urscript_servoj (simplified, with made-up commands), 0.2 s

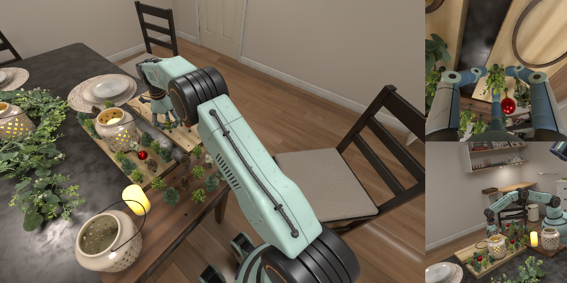R joints 8 50 53 -2 70 83, 617 -104 75, -6 -4 -100, 0 -100 4, 40, tips 0 -27 146, 23 14 146, -25 15 146. Torso joints 191. Base. Head -42 50. Camera 34 158 676, 48 -43 -76, -67 -74 0
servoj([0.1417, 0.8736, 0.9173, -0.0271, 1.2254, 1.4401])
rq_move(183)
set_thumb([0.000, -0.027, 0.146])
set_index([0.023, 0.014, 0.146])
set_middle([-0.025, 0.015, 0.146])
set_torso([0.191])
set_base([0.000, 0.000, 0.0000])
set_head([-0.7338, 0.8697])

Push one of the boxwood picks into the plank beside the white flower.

servoj([0.1422, 0.8698, 0.9177, -0.0259, 1.2296, 1.4391])
rq_move(181)
set_thumb([0.000, -0.029, 0.146])
set_index([0.025, 0.015, 0.146])
set_middle([-0.027, 0.016, 0.146])
